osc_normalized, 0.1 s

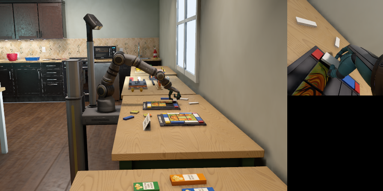R 561 -40 33, 1 7 -100, 100 -5 0, 12, tips 14 22 91, 15 56 92, 5 37 53. Base. Camera 259 -2117 476, 4 98 -19, 100 -4 -1

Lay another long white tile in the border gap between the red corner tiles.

[-0.001, -0.002, -0.008, 0.000, 0.000, 0.000, 1.00, 0.000, 0.000, 0.000, 0.000, 0.000, 0.000, 0.000, 0.000, 0.000, 0.000, 0.000, 0.000]
